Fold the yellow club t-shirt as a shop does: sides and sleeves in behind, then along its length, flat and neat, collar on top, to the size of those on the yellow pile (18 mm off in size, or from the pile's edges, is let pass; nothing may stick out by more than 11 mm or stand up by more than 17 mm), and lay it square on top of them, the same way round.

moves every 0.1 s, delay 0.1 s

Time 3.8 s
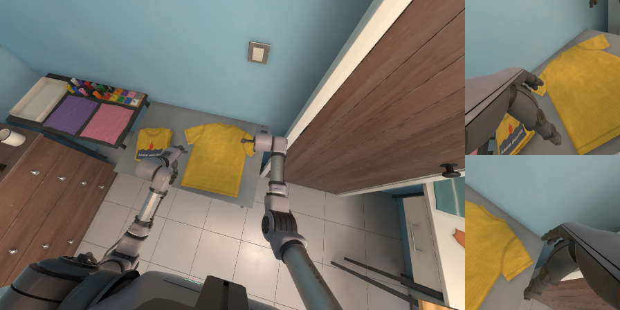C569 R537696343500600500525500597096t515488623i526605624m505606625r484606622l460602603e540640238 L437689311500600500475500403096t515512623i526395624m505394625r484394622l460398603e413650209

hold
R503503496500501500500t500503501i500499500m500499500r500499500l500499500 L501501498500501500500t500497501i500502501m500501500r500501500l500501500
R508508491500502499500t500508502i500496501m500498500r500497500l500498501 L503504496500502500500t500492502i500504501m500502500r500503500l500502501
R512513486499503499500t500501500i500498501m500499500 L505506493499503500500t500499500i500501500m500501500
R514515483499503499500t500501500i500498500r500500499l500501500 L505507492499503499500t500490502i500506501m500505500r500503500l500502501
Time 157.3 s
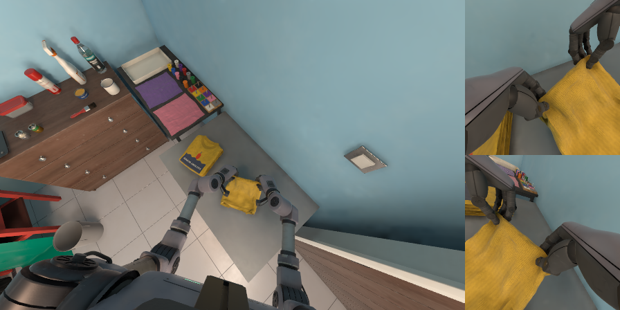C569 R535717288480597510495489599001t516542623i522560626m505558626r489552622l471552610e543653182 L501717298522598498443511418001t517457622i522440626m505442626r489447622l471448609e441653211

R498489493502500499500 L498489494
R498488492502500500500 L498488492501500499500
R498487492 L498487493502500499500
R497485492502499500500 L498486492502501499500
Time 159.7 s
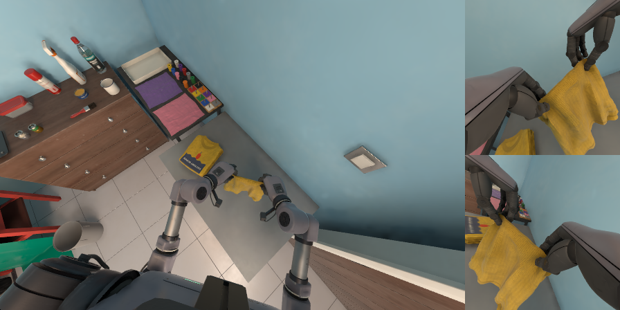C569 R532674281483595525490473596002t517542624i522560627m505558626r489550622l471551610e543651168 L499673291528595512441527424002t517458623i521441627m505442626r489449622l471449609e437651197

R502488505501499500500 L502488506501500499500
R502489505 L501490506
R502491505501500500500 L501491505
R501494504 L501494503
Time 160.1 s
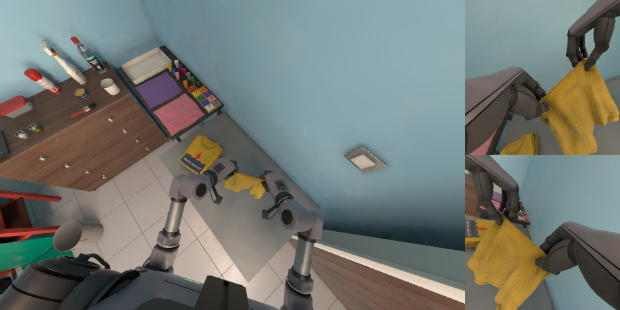C569 R533669284483595526489472595002t517542624i522560627m505558626r489550622l471551610e545652171 L500669293529595512441528424002t517458623i521441627m505442626r489449622l471449609e438652200

R500498501 L500498501
hold
hold
hold
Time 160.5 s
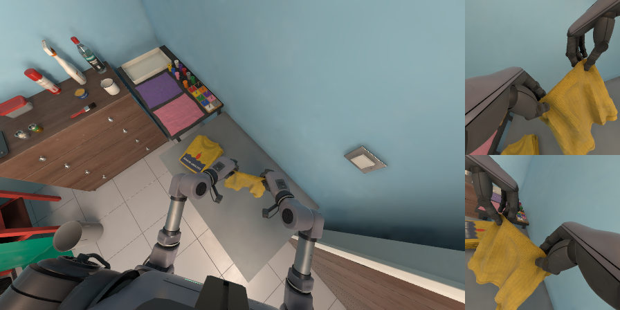C569 R533668284482595526489472595002t517542624i522560627m505558626r489550622l471551610e545652172 L500668294529595512441528424002t517458623i521441627m505442626r489449622l471449609e438652201

hold
hold
hold
hold
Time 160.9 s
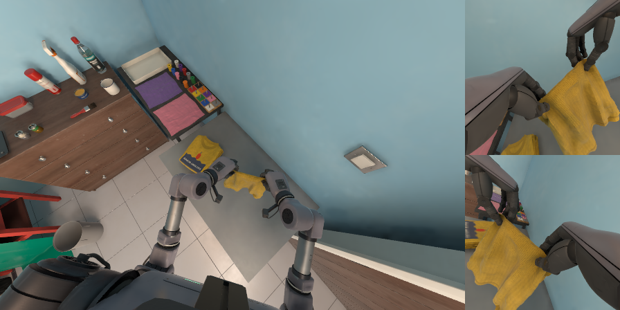C569 R533668284483595526489472595002t517542624i522560627m505558626r489550622l471551610e545652172 L500668294529595512441528424002t517458623i521441627m505442626r489449622l471449609e438652201

hold
hold
hold
hold
hold
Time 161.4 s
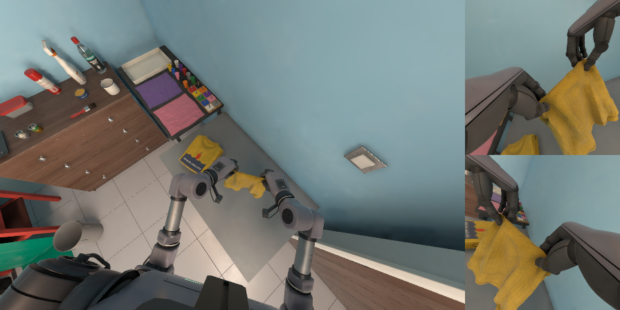C569 R533668284483595526489472595002t517542624i522560627m505558626r489550622l471551610e545652172 L500668294529595512441528424002t517458623i521441627m505442626r489449622l471449609e438652201

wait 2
B500504498
B499511495
B498521492
B498530488
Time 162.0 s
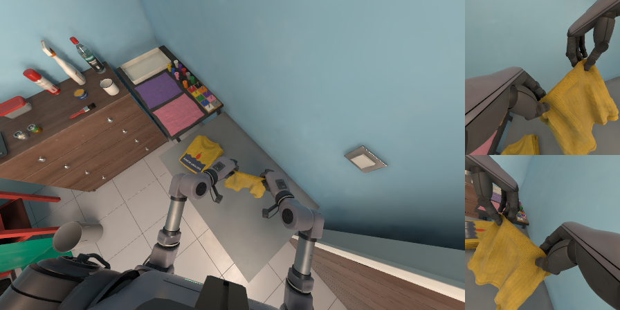C569 R532668284483595526490472595002t517542624i522560627m505558626r489550622l471551610e541652172 L499668294529595512440528425002t517458623i521441627m505442626r489449622l471449609e435652202

Lt501482493i499516494m500508497 B498538485
Lt501484494i499515495 B497546481
Lt501482492i499516494 B496552479
Lr500502499 B496558476
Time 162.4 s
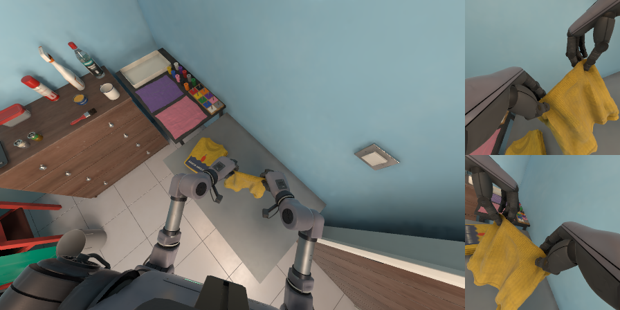C568 R533664284483595526491472596002t517542624i522560627m505558626r489550622l471551610e540647172 L500664294529595512440528425002t517458624i521441627m505442626r489449622l471449609e433647204

Lt501480491i499517493m500509496 B497561475
Lt501484493i499515494m500508496 B497567473
Lt501480491i499517493m500509496 B496570471
Lt502476488i498519492m500510495 B496571471
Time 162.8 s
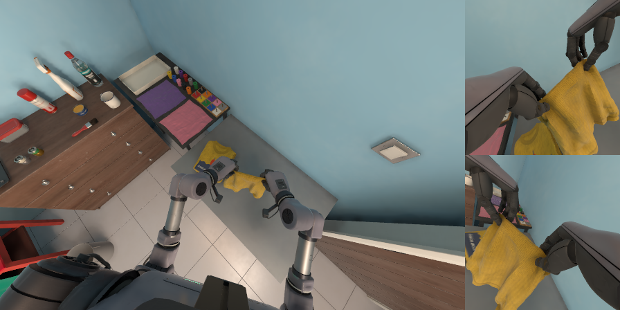C569 R527668282483595527493472596002t517542624i522560627m505558626r489550622l471551610e530652170 L494668293529595511438528427002t517458624i521441627m505442626r489449622l471449609e425652204

Lt502476489 B496570471
Lt501484494i499515495m500508497 B496570471
Lt501480491i499517493m500509496 B496567472
Lt500484494i499515495m500508497 B496565474
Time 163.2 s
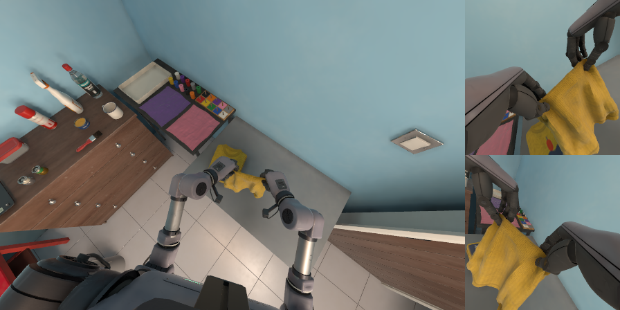C569 R529668285483595526492472596002t516542624i522560627m505558626r489550622l471551610e535651172 L496668295529595512439528426001t517458624i521441627m505442626r489449622l471449609e429651205

Rt501517493 B497560476
B497555478
Lt501483493l500501500 B497549480
Lm500508496 B497541483
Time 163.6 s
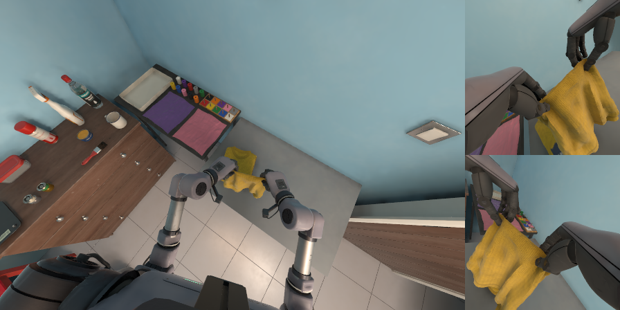C569 R530666284483595527492472596002t516542624i522560627m505558626r489550622l471551610e537649171 L497666294529595512439528426002t517459624i521442627m505443627r489449622l471449609e431650204

B498533486
B498525489
B499516493
B499507497
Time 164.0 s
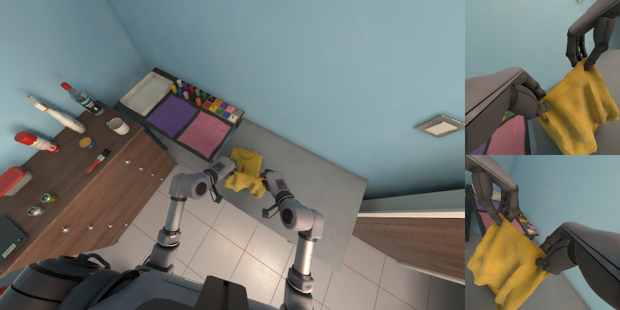C569 R529665286482595526489472595002t516542624i522560627m505558626r489550622l471551610e541648174 L496665296529595512441528424001t517459624i521442627m505443626r489449622l471450609e434648203

hold
hold
hold
hold
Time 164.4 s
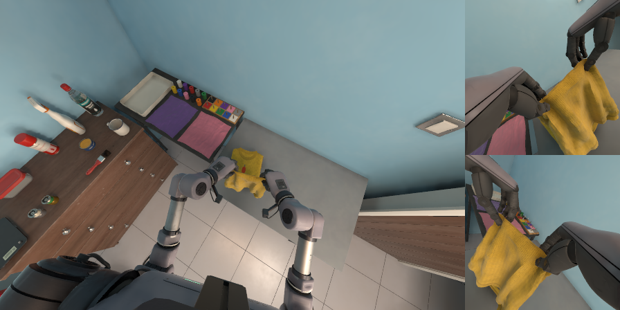C569 R531665286482595526489472595002t516542624i522560627m505558626r489550622l471551610e544648174 L498665296529595513441528424001t517459624i521442627m505443626r489449622l471450609e437648203

hold
L500500500
hold
hold
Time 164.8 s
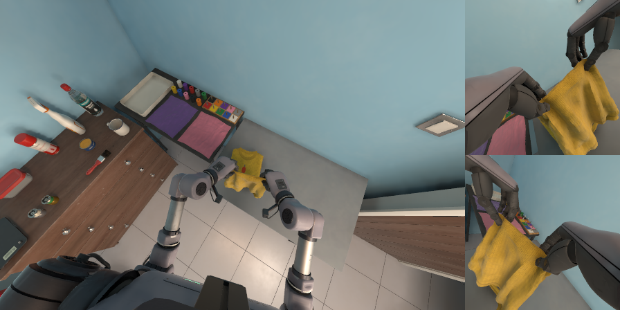C569 R531665286482595526489472595002t516542624i522560627m505558626r489550622l471551610e544648174 L498665296529595513441528424001t517459624i521442627m505443626r489449622l471450609e436648203

R500500500
hold
hold
hold
hold
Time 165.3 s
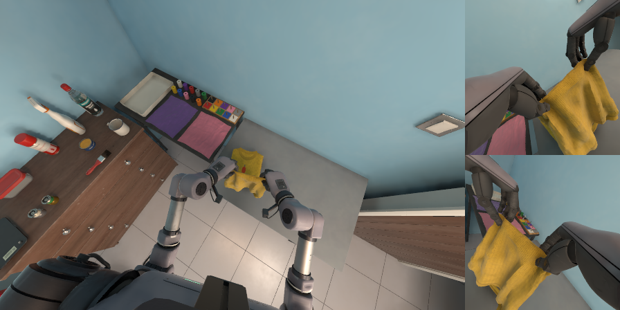C569 R531665286482595526489472595002t516542624i522560627m505558626r489550622l471551610e544648174 L498665296529595513441528424001t517459624i521442627m505443626r489449622l471450609e437648203

R501500505 L500500505
R501500510 L501500510
R502499514501499500500 L502499514501500500500
R502499514 L501500515
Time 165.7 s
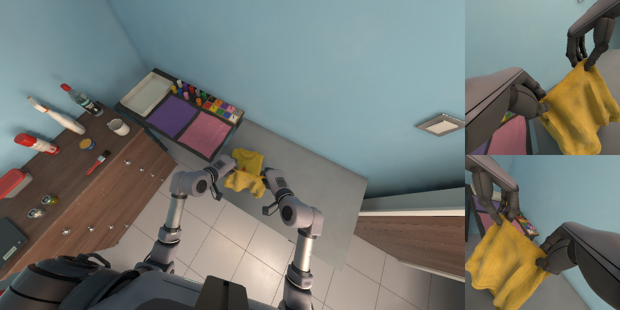C569 R531665290482595526488472595002t516542624i522560627m505558626r489550622l471551610e544649178 L498665299529595513441528424001t517459624i521442627m505443626r489449622l471450609e437649206

R502499515501499499500 L501500515501500500500
R502500517 L501500517501500500500
R502500518501499500500 L502499518502500500500
R503500519501499500500 L503499519
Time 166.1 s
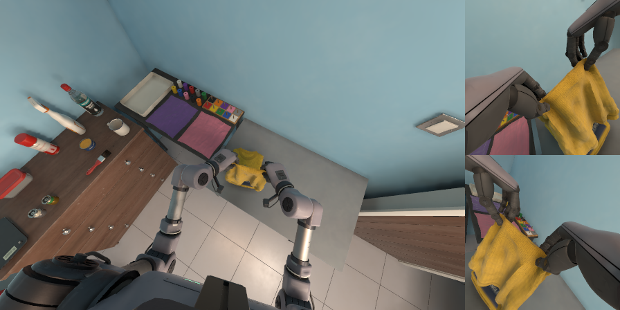C569 R532665296483595527487471595002t516542624i522560627m505558626r489550622l471551610e544650183 L499665305529595514441529424001t517459624i521441627m505443626r489449622l471450609e436650212

R503499519502499499500t501519492i499483494 L503500519501500500500
R503499520t501517493i499485494 L503500520501500499500
R503500521501499500500 L502500521502500499500
R503500522501499500500 L502499522502500500500
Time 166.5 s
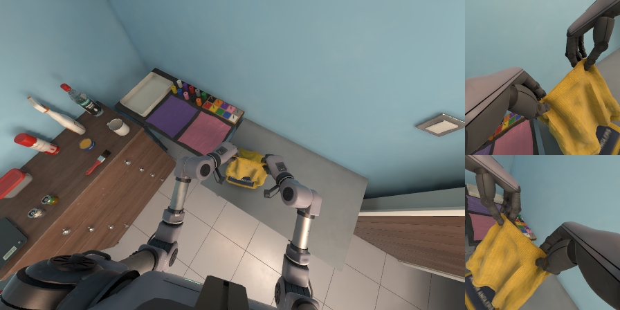C569 R533665306483594528485469594002t516542624i522560627m505558627r489551622l471551610e545650193 L500665315530594516442531425001t517459624i521442627m505443626r489449622l471450609e437650222

R504499523502499499500 L503500523502500500500
R504499524502499499500t502521491i499482494m500491496 L504500524t501481492i499516494
R504500524502499500500t501519492i499483494 L504500524502499500500t500482493i499515494
R504500524501499500500t502522490i498481493 L504499524t501479491i499517493m500509496
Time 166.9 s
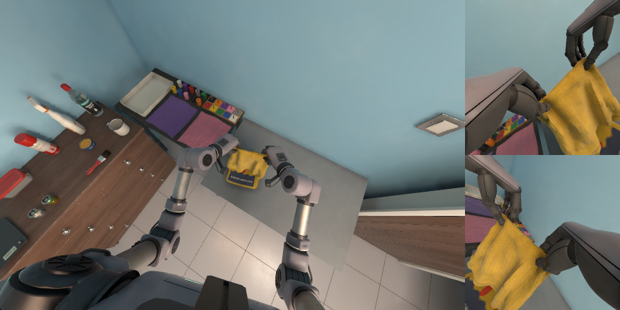C569 R535665316483594530483467593002t516542624i522560627m505558627r489551622l471551610e546650202 L501665325529594519442533426001t517459624i521442627m505443626r489449622l471450609e438650231

R505500524501499499500t503526487i498479492m500489495 L504500524502500500500t500483493i499515494m500508496
R505499525502499499500t503530484i498477490m500488494 L504499525t501481492i499516494
R505500525502499499500t504533482i498475489m500487494 L504500525503500499500
R505500526503499499500t505536479i498473488m500486493 L505500525503501499500
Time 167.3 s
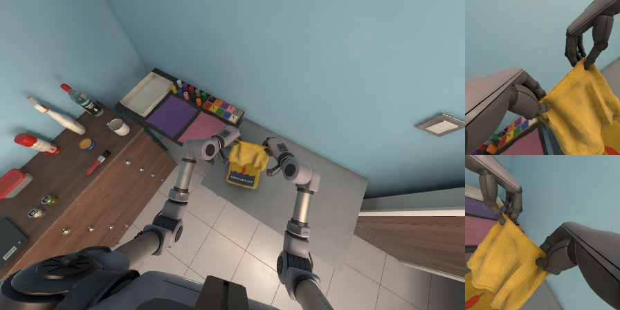C569 R536665325483593532482466592001t516542624i521559627m505558627r489551622l471551610e548649210 L503665334530593520442534426001t517459624i521442627m505443626r489449622l471450609e439648237

R505500526503499499500 L504501525503501500500
R506501526503499499500 L505500526503500500500t501477490i499518493m500509496
R506501526l500499500 L505501525503500500500t502473487i498520492m500510495
R506502525503500499500 L505502525503501499500t501480492i499516494m500508496
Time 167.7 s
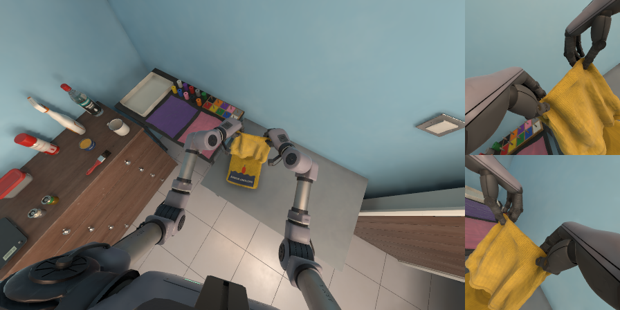C569 R539665338484592535479462590001t516543623i521559627m505558627r489551622l471551610e550645222 L506665347530592524441538429001t517458624i521441627m505443627r489449622l471450609e442645248

R505501525 L505502524503501499500t501479491i499517494m500509496
R505502523503499499500 L504502522t501481492i499516494
R505502522503499499500 L505502521502500500500t501477490i498518493r500502500
R505503521 L504503521503500500500t500483493i499515494m500508496
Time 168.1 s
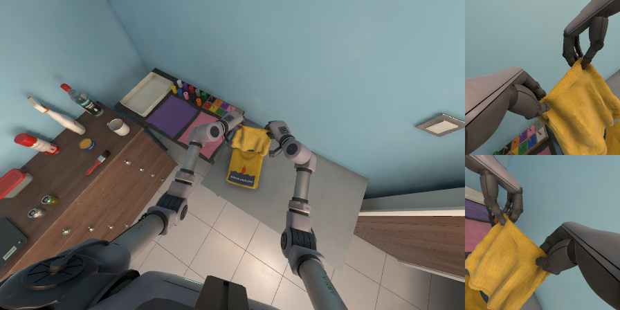C569 R541666348484591538478459588001t516543623i521559627m505558627r489551622l471550610e551642230 L508666357531591527441541431001t517458624i521441627m505442627r489449622l471450609e444642257

R505503520502500499500t504532482i498475489m500487493 L504503519503501500500
R505504518503500499500t505535479i498473488m500486493 L504504517503501499500r500502499
R504507517503500499500 L504507517
R504509516t504533482i498475489 L504511515502500500500
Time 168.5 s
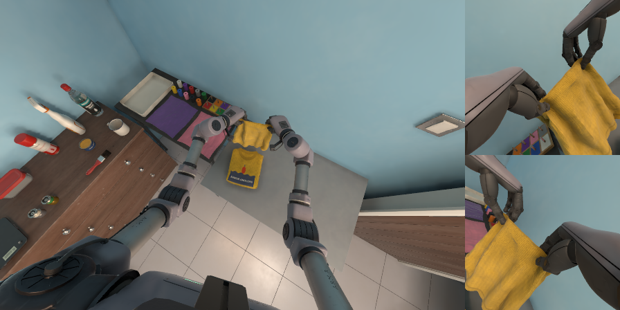C569 R542668356485590541477457587001t516543623i522560627m505558627r489551622l471550610e552639236 L509668364532590530440544433001t517458624i521441627m505442627r489450622l471450609e446639262

R504513514502500500500t503527487i498478491m500488495 L503513514502500500500t501481492i499516494m500509496
R503515512502500500500t502523489i498480492m500489495 L503515511502500500500t501482492
R501517507502500499500t503527486i498478491m500488494 L501516507502499499500t500483493i499515495m500508496
R501514504t503531483i498476489m500487493r500498499 L500514503
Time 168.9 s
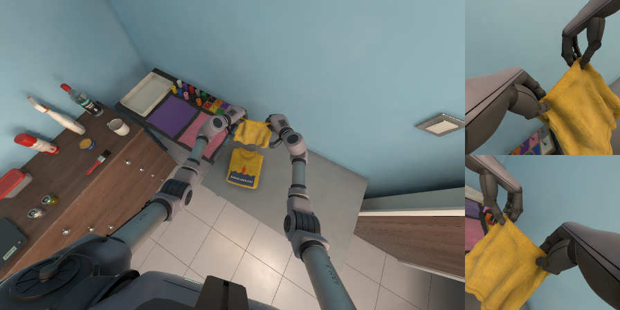C569 R544674362486589544477454586001t516542623i522560627m505558627r489551622l471550610e553635242 L511674370533589532441546434001t517458624i521441627m505442627r489450622l471450609e449635267

R501515500501500500500t502524489i498480492m500489495 L500515500501500500500
R500514499501500500500t501516493i499484494m500491496 L500514499
R500513498501500499500 L500513499501500500500i499515494
R499512498501500499500 L499512498501500500500
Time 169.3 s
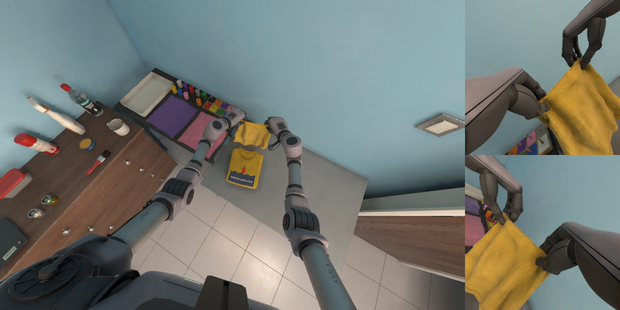C569 R544679362486588545476453585002t516542624i522560627m505558627r489550622l471550610e552634243 L510680370533588533441547434001t517458624i521441627m505443627r489450622l471450609e450635267

R500507499 L500507498
hold
R500500500 L500500500
hold
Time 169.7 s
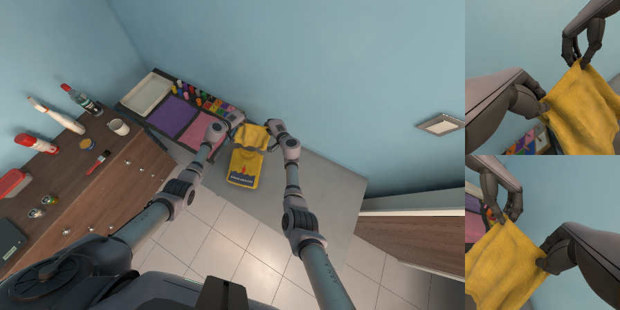C569 R544682362486588545476453585002t516542623i521559627m505558627r489550622l471550610e551634243 L511682369533588534441547435001t517458624i521441627m505442627r489450622l471450609e451635267

hold
hold
hold
hold
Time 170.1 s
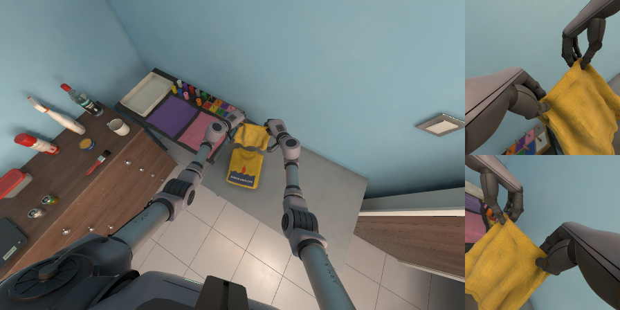C569 R544682362486588545476453585002t516542623i521559627m505558627r489550622l471550610e551634243 L510682369533588534441547435001t517458624i521441627m505442627r489450622l471450609e451635267

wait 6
R500500497 L499500497
R499501493 L498501494
R498502491 L497502491
R497502490499500501500 L497501491499500500500
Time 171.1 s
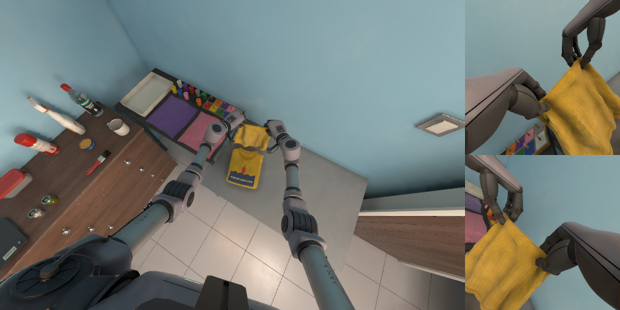C569 R543683360486588545476453585002t516542623i521559627m505558627r489550622l471550610e551635242 L510683368533588534441547435001t517458624i521441627m505442627r489450622l471450609e450636266

R497501490 L497501490
R498502489 L497501489
R498503488499500500500 L496503487499500500500
R497503487 L496502487
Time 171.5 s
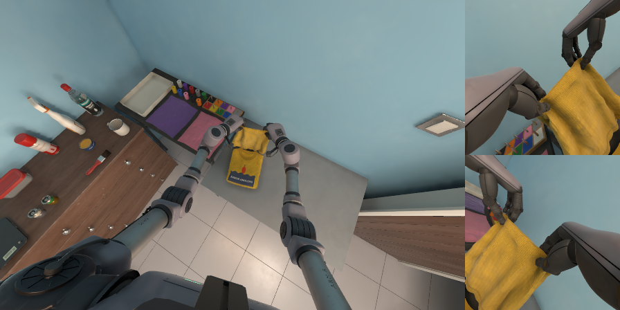C569 R542684354486589544477454586002t516542623i521559627m505558627r489550622l471550610e550639236 L509683362533589533441546434001t517458624i521441627m505442627r489450622l471450609e448640260

R496502487499500501500 L496502487499500500500
R496503485m500492496 L496503486
R497502485499500500500 L495503485
R497503484 L495503484499501501500
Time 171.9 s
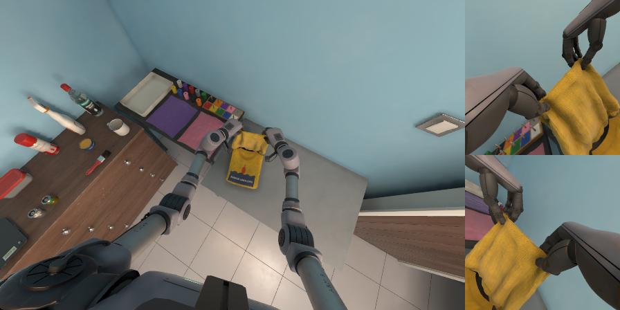C569 R540685349485589543477455586002t516542623i521559627m505558627r489550622l471550610e549642231 L507684357532589532441546434001t517458624i521441627m505442627r489450622l471450609e446642255

R496503484499499500500 L496503484
R496503483 L496503484t501481492i499516494m500509496
R496503482t501519492i499483494m500491496 L495504482499501500500t501482492m500508496
R495505481499499500500t501517493i499485494m500492496 L495504482t500483493
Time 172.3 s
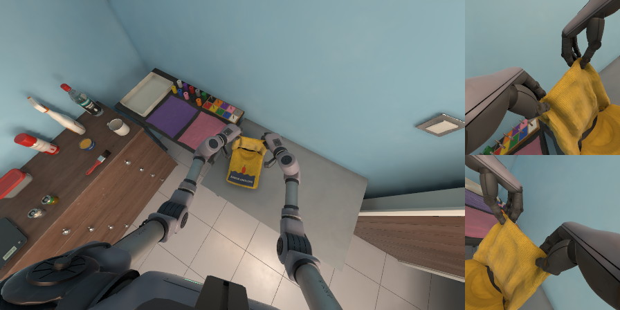C569 R539686341485590542476456586002t516542623i521559627m505558627r489550622l471550610e547645222 L505686349532590531439544434001t517458624i521441627m505443627r489450622l471450609e443646247

R495505483 L495505483t501481492m500509496
R496505483500499500500t501519492i499483494m500491496 L496505483500501500500t501482492m500508496
R496506482t501517493i499484494m500492496 L495506482t500483493
R496506482500499500500 L495506482500501500500
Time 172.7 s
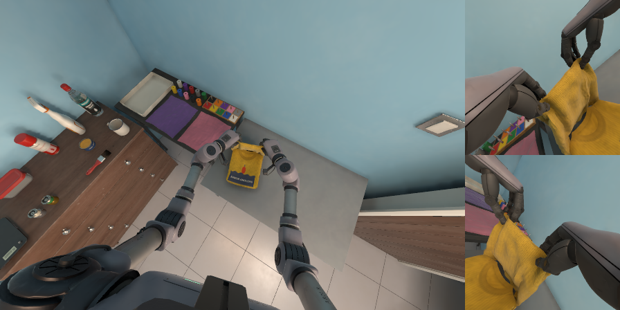C569 R537688333485590541475456586002t516542623i521559627m505558627r489550622l471550610e545648215 L503688341532590530439544434001t517458624i521441627m505443626r489450622l471450609e441648239

R496506483500498500500 L495507483500501500500
R496507483 L496507484501502500500
R496508484501499500500 L496508484
R496508485501499500500 L496507485501501500500
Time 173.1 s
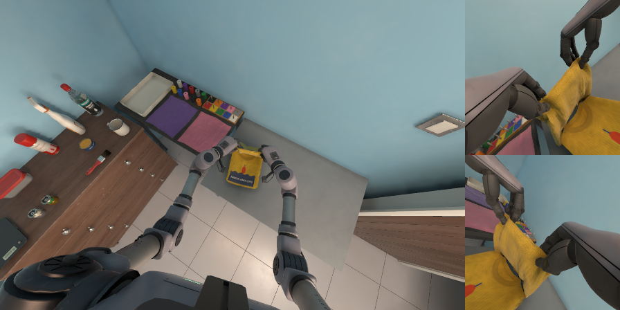C569 R535691327484590541473456586002t516542623i521559627m505558626r489550622l471550610e544649210 L502691335533590530437544436001t517458624i521441627m505443626r489450622l471450609e440649234

R497507486501499500500 L496507486501501500500
R497507487502499499500 L497507487501501500500
R497508487502499499500 L497508487501501500500
R497508487 L497508488502501500500
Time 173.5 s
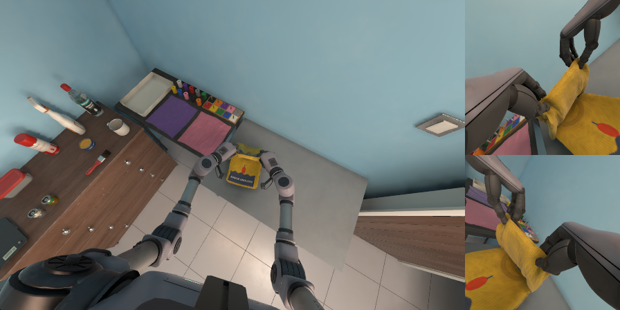C569 R533695320484589543472454584002t516542623i521559627m505558626r489550622l471550610e542650202 L500694328533589531436545438001t517458624i521441627m505443626r489450622l471450609e439650227

R498507489501499500500 L497508489502501500500
R498507490 L497507490501501499500
R498507490501499499500 L497507491501501499500
R498507491501499499500 L498507491501501500500
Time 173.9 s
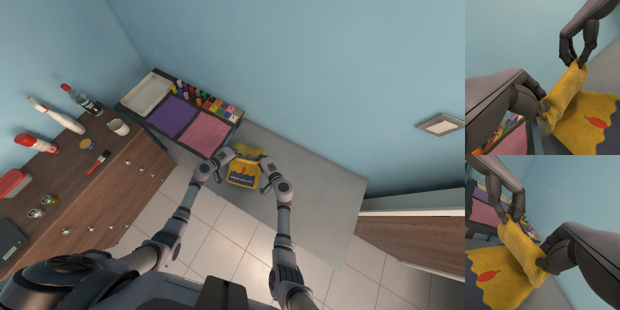C569 R532698315484588544470453583002t516542623i521559627m505558626r489550622l471550610e540650198 L499697324534588533436547440001t517458624i521441627m505443626r489450622l471450609e439650223

R498506492502499500500 L498507491501501500500
R498506493501499500500 L498506493501501500500
R498506493 L498505494501501500500
R499505495501499499500 L499504495
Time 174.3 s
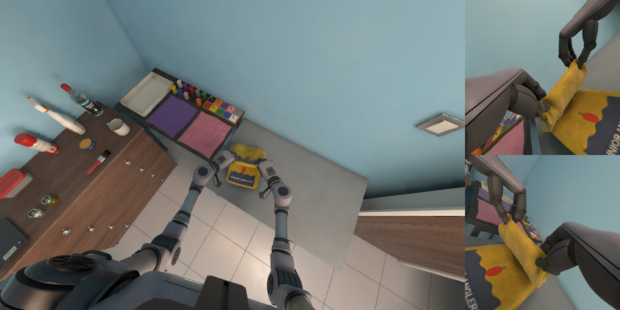C569 R532700313484588545469452582002t517542623i521559627m505558626r489550622l471550610e539650197 L498700321535588533435548441001t517458624i521441627m505443626r489450622l471450609e439650221

L499503497501500500500
hold
hold
hold
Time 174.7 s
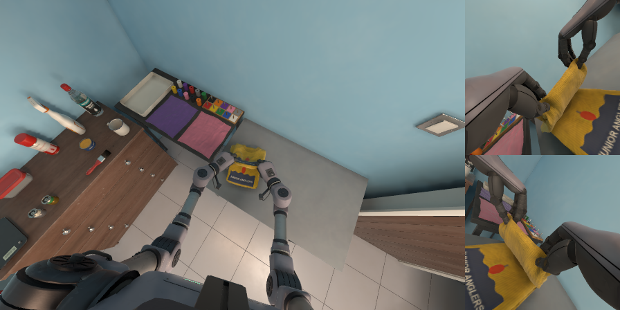C569 R531701312484587546468452581002t517542623i521559627m505558626r489550622l471550610e538650196 L498701320535587534435549442001t517458624i521441627m505443626r489450622l471450609e440650219

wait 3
R500501497 L499501498
R499503495 L499502495
R499504493501500500500 L499504493
R498505492 L498504493501501500500
